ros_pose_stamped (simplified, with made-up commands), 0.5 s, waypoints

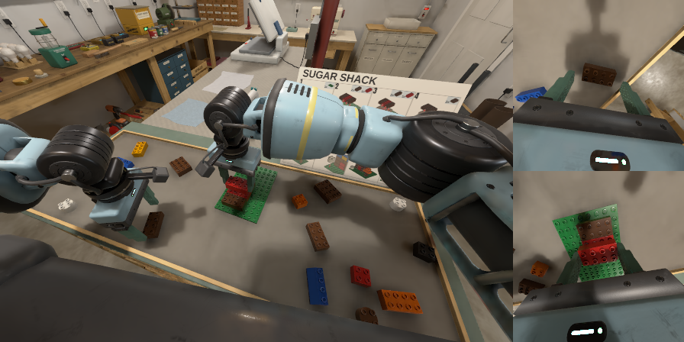R 456 110 71, 0 0 -100, 20 98 0, 63. L 326 308 53, 0 0 -100, -97 -26 0, 84. Base. Head 10 49. Camera 185 13 442, 65 11 -75, 17 -99 0
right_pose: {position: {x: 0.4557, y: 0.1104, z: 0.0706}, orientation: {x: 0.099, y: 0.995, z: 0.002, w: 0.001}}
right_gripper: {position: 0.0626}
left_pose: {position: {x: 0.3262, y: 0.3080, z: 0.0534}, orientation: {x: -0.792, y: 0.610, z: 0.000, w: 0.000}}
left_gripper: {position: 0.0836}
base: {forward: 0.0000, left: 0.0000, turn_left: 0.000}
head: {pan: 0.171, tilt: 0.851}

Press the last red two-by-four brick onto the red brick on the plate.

right_pose: {position: {x: 0.4540, y: 0.1104, z: 0.0544}, orientation: {x: 0.099, y: 0.995, z: 0.002, w: 0.000}}
right_gripper: {position: 0.0527}
left_pose: {position: {x: 0.3252, y: 0.3080, z: 0.0262}, orientation: {x: -0.792, y: 0.610, z: 0.000, w: 0.000}}
base: {forward: -0.0001, left: 0.0000, turn_left: 0.000}
